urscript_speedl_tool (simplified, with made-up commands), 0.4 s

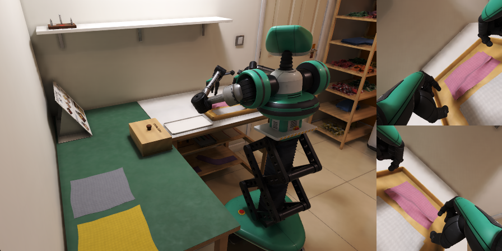R 363 671 1844, -2 100 5, -54 -5 84, 25, tips 15 19 124, 15 75 125, 6 44 74, -10 40 66, -21 39 60. L 180 669 1760, -3 100 3, 32 4 -95, 24, tips 15 -19 124, 16 -73 125, 6 -43 74, -10 -41 66, -21 -39 59. Base. Camera 815, 0 47 88, 100 0 0

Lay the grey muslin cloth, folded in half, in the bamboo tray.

right: speedl(in_tool([0.005, -0.010, -0.010, -0.01, -0.01, -0.02]), a=5)
right: rq_move(179)
right: set_thumb([0.000, 0.000, 0.000])
right: set_index([0.000, 0.000, 0.000])
right: set_middle([0.000, 0.000, 0.000])
right: set_ring([0.000, 0.000, 0.000])
right: set_little([0.000, 0.000, 0.000])
left: speedl(in_tool([-0.001, 0.012, -0.010, 0.01, 0.00, 0.00]), a=5)
left: rq_move(178)
left: set_thumb([0.001, 0.015, 0.002])
left: set_index([-0.002, -0.022, 0.002])
left: set_middle([0.000, 0.000, 0.000])
left: set_ring([0.000, 0.000, 0.000])
left: set_little([0.000, 0.000, 0.000])
set_base([0.000, 0.000, 0.000])
